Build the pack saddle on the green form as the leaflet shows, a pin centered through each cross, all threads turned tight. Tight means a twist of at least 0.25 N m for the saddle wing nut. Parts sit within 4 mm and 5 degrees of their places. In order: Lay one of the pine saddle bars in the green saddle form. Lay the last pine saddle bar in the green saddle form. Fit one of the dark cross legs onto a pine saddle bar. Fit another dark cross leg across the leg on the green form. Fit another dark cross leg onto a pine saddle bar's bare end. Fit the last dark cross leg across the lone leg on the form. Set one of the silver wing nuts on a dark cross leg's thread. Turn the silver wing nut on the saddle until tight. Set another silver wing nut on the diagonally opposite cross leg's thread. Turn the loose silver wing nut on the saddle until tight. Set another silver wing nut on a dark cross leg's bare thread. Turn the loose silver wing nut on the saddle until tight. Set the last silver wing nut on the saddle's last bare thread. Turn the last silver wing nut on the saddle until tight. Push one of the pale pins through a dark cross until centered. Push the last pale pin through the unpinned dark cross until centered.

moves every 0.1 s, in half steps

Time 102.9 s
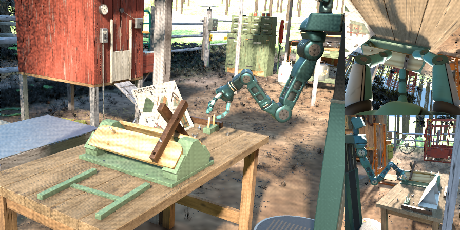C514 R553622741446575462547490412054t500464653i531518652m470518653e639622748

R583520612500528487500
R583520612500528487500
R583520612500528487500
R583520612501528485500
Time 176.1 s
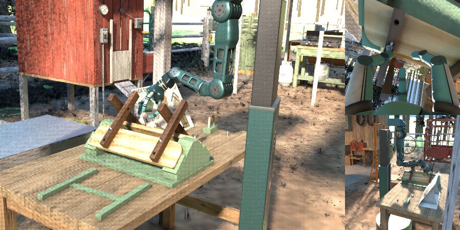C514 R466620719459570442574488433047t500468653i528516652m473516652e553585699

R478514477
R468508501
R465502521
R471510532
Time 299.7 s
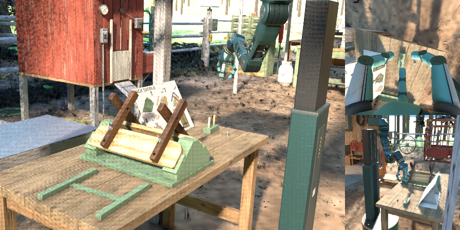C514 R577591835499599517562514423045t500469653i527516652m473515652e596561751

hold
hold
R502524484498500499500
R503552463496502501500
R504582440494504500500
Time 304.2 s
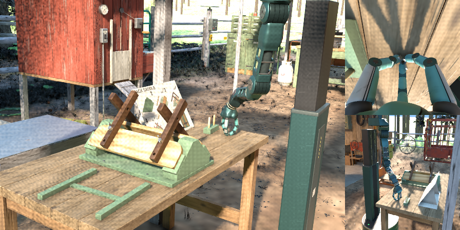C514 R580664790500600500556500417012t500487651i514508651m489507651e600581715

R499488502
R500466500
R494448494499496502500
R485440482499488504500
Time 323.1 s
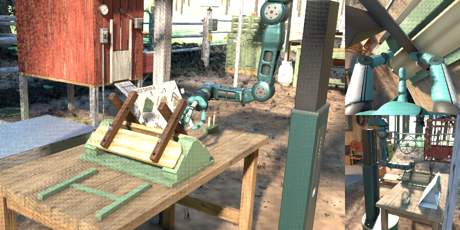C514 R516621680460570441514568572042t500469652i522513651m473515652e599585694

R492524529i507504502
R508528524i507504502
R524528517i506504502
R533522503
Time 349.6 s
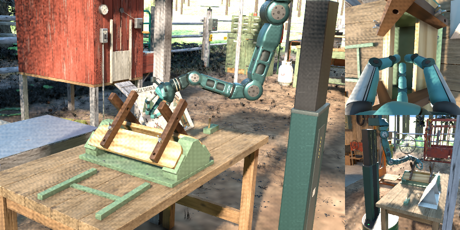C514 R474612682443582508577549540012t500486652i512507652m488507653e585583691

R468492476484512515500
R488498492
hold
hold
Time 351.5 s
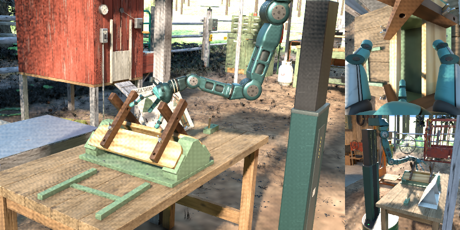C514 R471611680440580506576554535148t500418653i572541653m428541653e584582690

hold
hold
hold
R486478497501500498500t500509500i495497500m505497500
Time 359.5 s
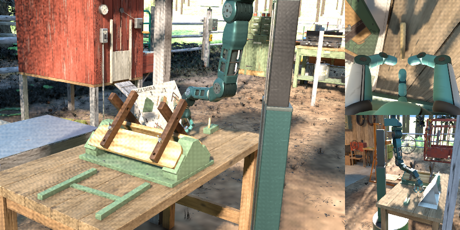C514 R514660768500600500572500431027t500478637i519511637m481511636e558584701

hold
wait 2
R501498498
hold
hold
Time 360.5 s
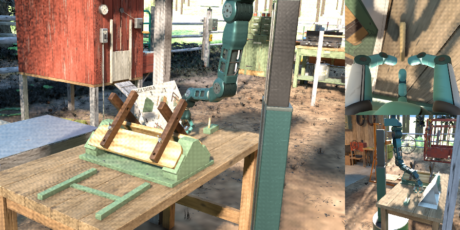C514 R514662768500600500572500431027t500478637i519511637m481511636e558584701

R498528499
R500528500
R501526498
R501516498
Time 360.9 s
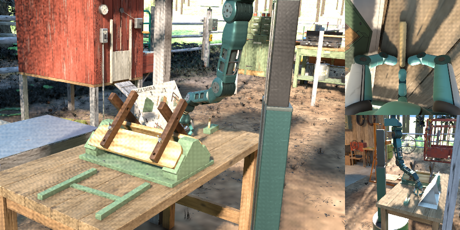C514 R514668768500600500572500431027t500478637i519511637m481511636e556583703

hold
hold
Rt500502500i498499500m502499500
Rt500504500i496498500m504498500
Rt500504500
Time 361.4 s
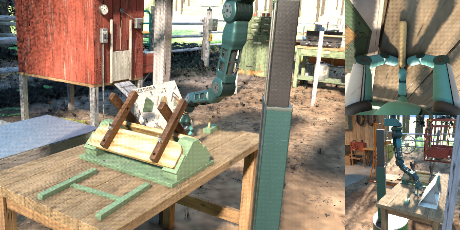C514 R514668768500600500572500431022t500481636i517510636m483510636e556583703

Rt500504500i496498500m504498500
Rt500504500i496498500m504498500
Ri496498500m504498500
Rt500504500i496498500m504498500
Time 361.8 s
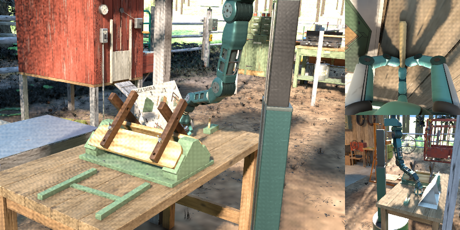C514 R514668768500600500572500431013t500485636i513507636m487507636e556583703

Rt500499500i501500500m504498500
Rm504498500
Rm504498500
Rt500502499i497498499m501499499
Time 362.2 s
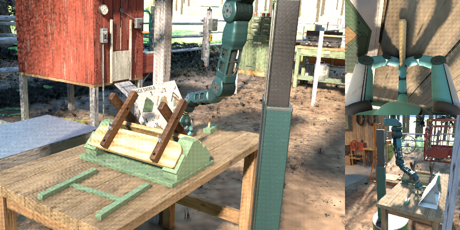C514 R514668767500600500572500431012t500484636i514508636m491505636e556583703

Rt500504498i494497497m502499497
hold
Rm502499498
Rt500503499
hold
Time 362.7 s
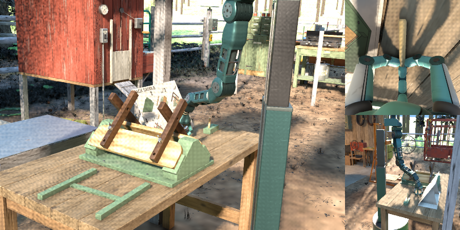C514 R514668767500600500572500431008t500486636i512507636m492505634e556583703

hold
R499498502
R499494502
R500490500
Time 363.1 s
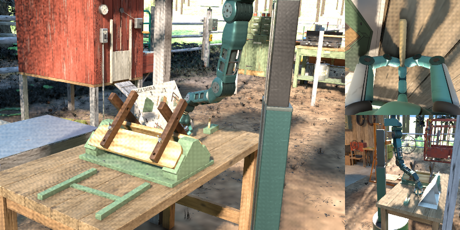C514 R513667768500600500572500431008t500486636i512507636m492505634e556583703

R501486498
R500484500
R500482500t500503498m501499500
hold
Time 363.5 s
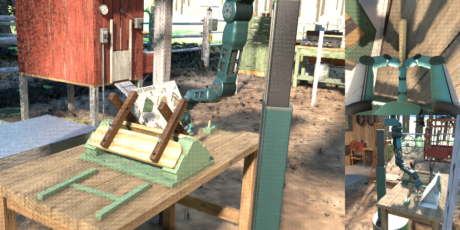C514 R514664768500600500572500431008t500486636i512507636m492505635e557584702

hold
R500500500
hold
R500496500
R500482500
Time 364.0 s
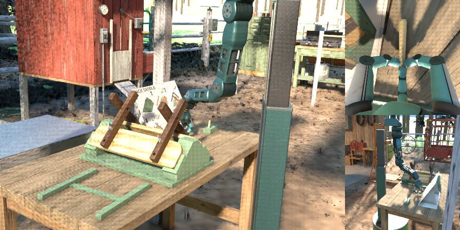C514 R514664768500600500572500431008t500486636i512507636m492505635e557584701

R500464500
R500454500
R499452497
R493452485498494506500
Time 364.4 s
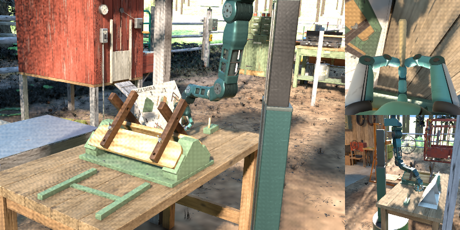C514 R514657768500600500572500431008t500486636i512507636m492505635e558584699

R482450466493488513500
R475454446489482519500
R469460432487478525500
R466466424486474527500
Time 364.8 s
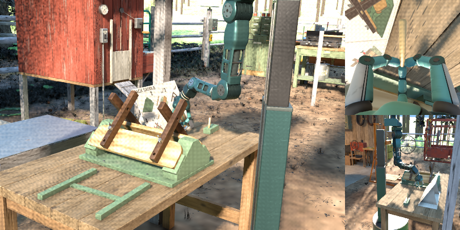C514 R509646758488599493579506439008t500486636i512507636m492505635e562585693

R464468421485474529500
R464470421485474529500i496498498m500499500
R466472422485474531500
R466472422485474531500
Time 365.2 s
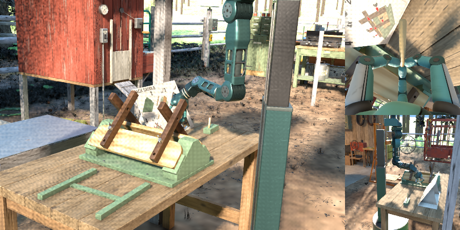C514 R502640743473595482586515452008t500486636i512507636m492505635e565585687

R469472421487474531500
R469472421487474529500
R468472418487474529500
R467472420487474531500
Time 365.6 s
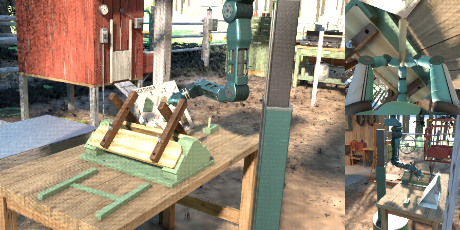C514 R494633724457584466589532468008t500486636i512507636m492505635e568584682

R469472421487474531500
R469470421489474532500
R469470421489474532500
R469470421489476532500
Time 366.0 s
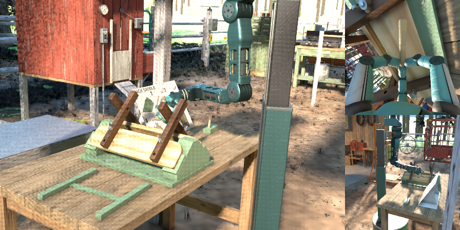C514 R487627708448570451585550481008t500486636i512507636m492505635e571584680

R468468423488476534500
R466468424488476534500
R463466425488474534500
R457466430488476534500
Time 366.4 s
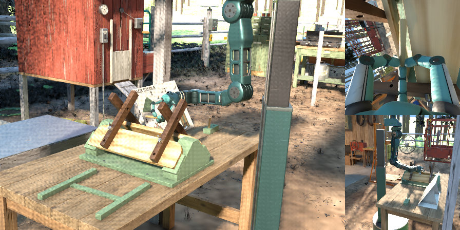C514 R480620691444553437574567491008t500486636i512507636m492505635e572584682

R453464436488476534500
R450468450489480530500
R451472464493484525500
R469482480495490515500
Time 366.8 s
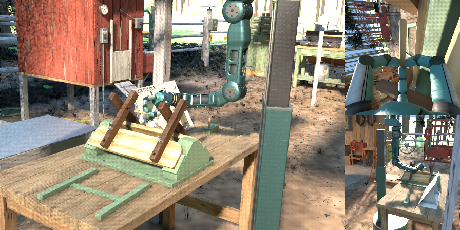C514 R470613680444536425559581495008t500486636i512507636m492505635e566585689

hold
hold
Rt500504497i495499497
hold
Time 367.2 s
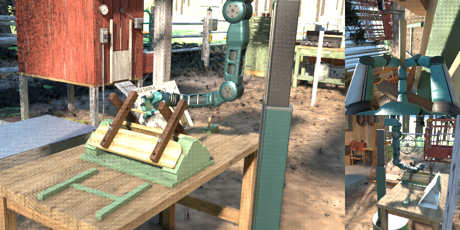C514 R469612679445534424557582495008t500486636i512507636m492505635e564585690

hold
R491502507502500501500t500503498i495499497
R483502513502498501500i495499497
R480502514i495499497
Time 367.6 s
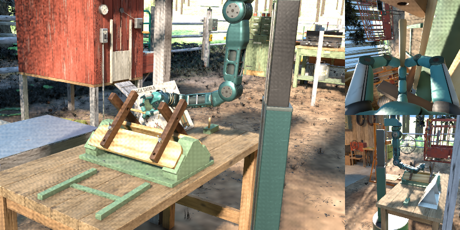C514 R467612680445534424557582496008t500486636i512507636m492505635e562585691

R483500511i495499497
R488500509i495499497
R492500506i495499497
R495502502i495499497
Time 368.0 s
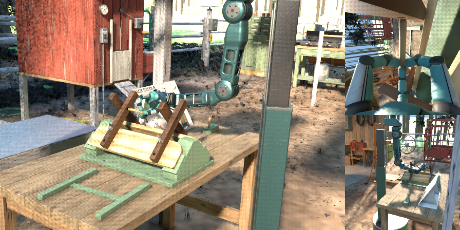C514 R465612682445534424557582496008t500486636i512507636m492505635e559584693

R496502501i495499497
R497500503i495499497
R498498506i495499497
R495498507i495499497
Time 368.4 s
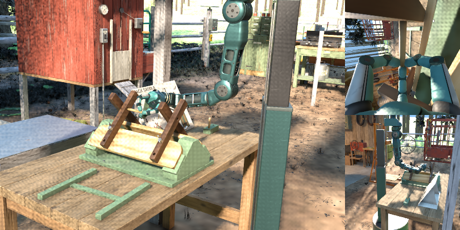C514 R464612683445534424557582496008t500486636i512507636m492505635e558584693

R492500506i495499497
R490500505i495499497
R492500506i495499497
R494500504i495499497
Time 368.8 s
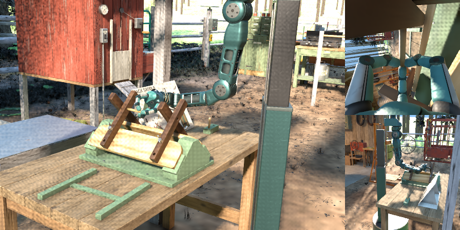C514 R462612684445534424557582496008t500486636i512507636m492505635e556584694

Ri495499497
Ri495499497
Ri495499497
R499500502i495499497
R489500507i495499497
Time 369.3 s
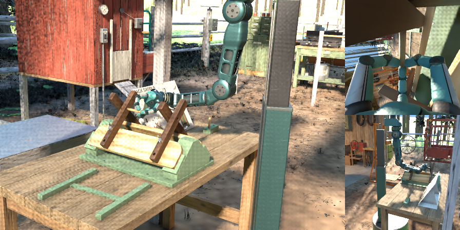C514 R462612684445534424557582496008t500486636i512507636m492505635e556584695

R478498515i495499497
R472498518499498502500i495499497m501499499
R474498518i495499497
R480498514i495499497
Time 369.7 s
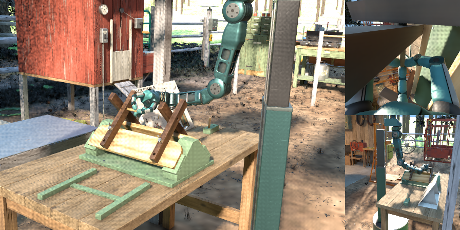C514 R458612687446534423556583497008t500486636i512507636m492505635e550583698

R485498512i495499497
R494500506i495499497
Ri495499497
Ri495499498m501499500
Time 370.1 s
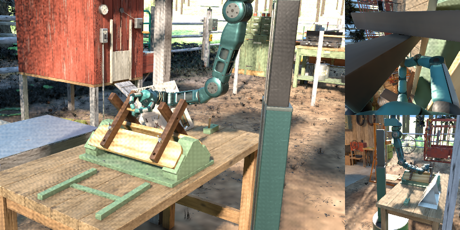C514 R455612689446534423556583497008t500486636i512507636m492505635e548583700

Ri495499498
Rt500502499i496500498m501499500
Rt500501500i499500499m500500499
Rt500499500i500500499
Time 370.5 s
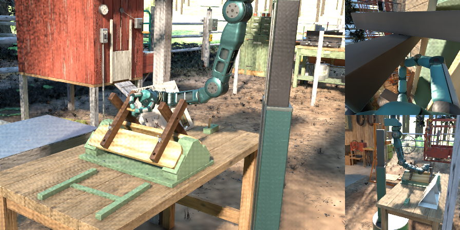C514 R455612689446534423556583497009t500486636i512507636m492505635e548583700

Rt500499500i501501500m499501500
Rt500498500i502501500m498501500
Rt500497499m497502500
Rt500494499i505503499m493504500
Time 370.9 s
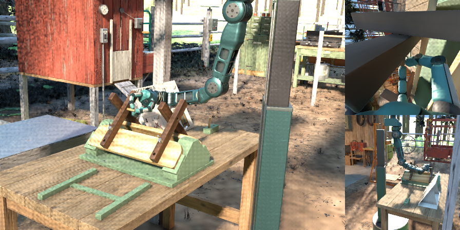C514 R455612689446534423556583497013t500483636i514508636m490506635e548583700

Rt500492500i507504500m490506501
Rt500494501
Rm494504501
hold
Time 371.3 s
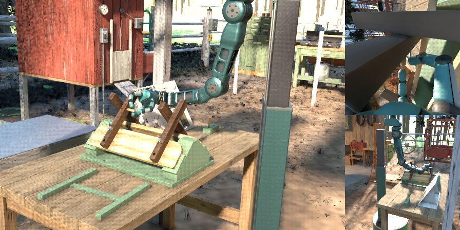C514 R455612689446534423556583497030t500476636i520512636m481511636e548583700

hold
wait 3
R501500498
R503500497
R506500494
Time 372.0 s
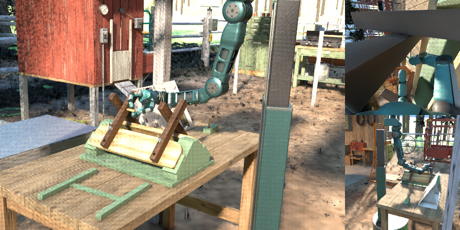C514 R455612689446534423556583497032t500475636i521512636m479512636e549583699

R508500494
hold
hold
hold
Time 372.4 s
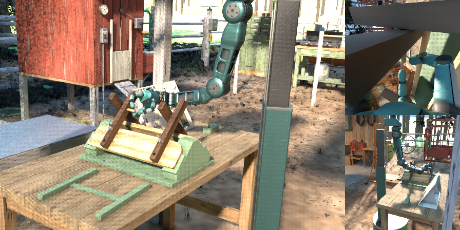C514 R457612688446534423556583497032t500475636i521512636m479512636e550583699

R504498495502508501500
R506496489505516504500
R505492487506526508500
R499490491507532511500
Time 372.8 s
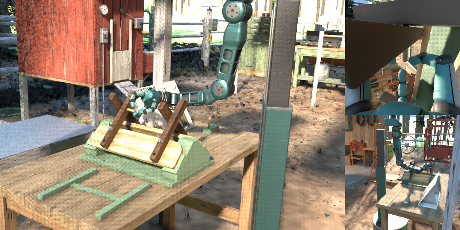C514 R457611687437534430553584493032t500476636i521512636m479512636e556584694

R496490492507536511500
R494490494507538511500
R494490494507536511500
R494490494507532511500
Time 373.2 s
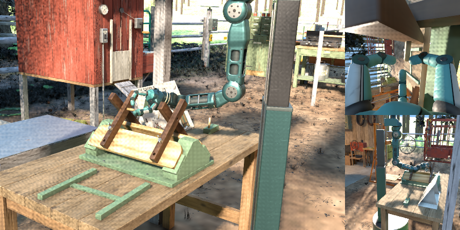C514 R455609686420532450544588485032t500476636i522513636m479512636e567585688

R493492495506524508500
R492494499504518506500
R491494501502510505500
R490496503i496498499
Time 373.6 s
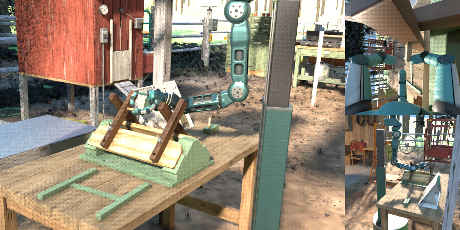C514 R454609686412530463539590482034t500476636i524514637m479512636e571584688

R490496505
R490496505i495497499
R492496504
Ri494497498
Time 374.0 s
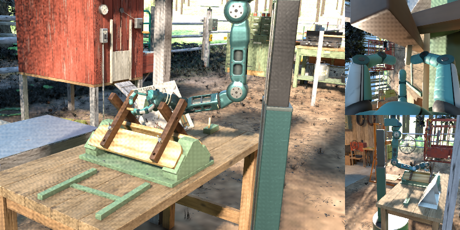C514 R453609687412530463538591482034t500475636i523513637m479512636e570584688

R496494501
Ri494497498
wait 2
R503488492i494496497
R507482486
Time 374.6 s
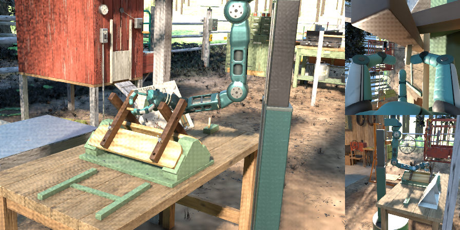C514 R453608686412530463538590482034t500475636i524514638m479512636e570584688

R505482487
R496486492i491495495
R492490497i489494495
R492492499i489493494
